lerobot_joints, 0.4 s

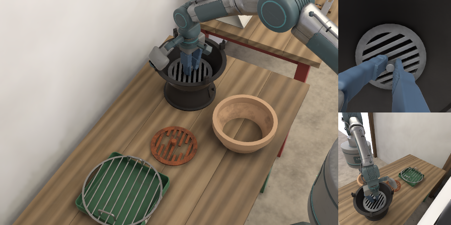R joints -1 64 64 0 52 1, 736 14 119, 0 0 -100, 1 100 0, 17. Torso joints 285. Camera -1 787 1218, 46 -42 -78, -70 -72 -3
{"j1.pos": -1.0, "j2.pos": 64.3, "j3.pos": 63.9, "j4.pos": 0.4, "j5.pos": 51.7, "j6.pos": 1.1, "grip.pos": 19, "t1.pos": 285.3}

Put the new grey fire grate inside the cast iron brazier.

{"j1.pos": -1.0, "j2.pos": 64.4, "j3.pos": 63.9, "j4.pos": 0.4, "j5.pos": 51.7, "j6.pos": 1.1, "grip.pos": 36, "t1.pos": 285.2}
